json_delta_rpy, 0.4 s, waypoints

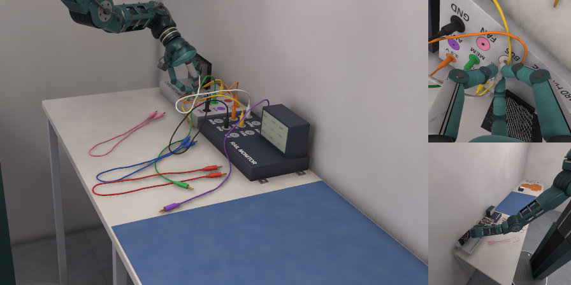R 599 -67 74, 28 -29 -91, 35 92 -18, 7, tips 0 -12 152, 10 6 150, -10 6 152. Base. Camera -589 -1072 677, 71 54 -45, 63 -77 6

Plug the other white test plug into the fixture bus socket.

{"arm": {"position": {"x": -0.3, "y": -0.9, "z": -4.1}, "rotation": {"roll": 0.0, "pitch": 0.2, "yaw": 0.0}, "grip": 0.00, "thumb": {"thumb_x": 0.0, "thumb_y": 14.7, "thumb_z": -7.7}, "index": {"index_x": -16.9, "index_y": -9.9, "index_z": -10.8}, "middle": {"middle_x": 19.9, "middle_y": -11.9, "middle_z": -12.9}}}
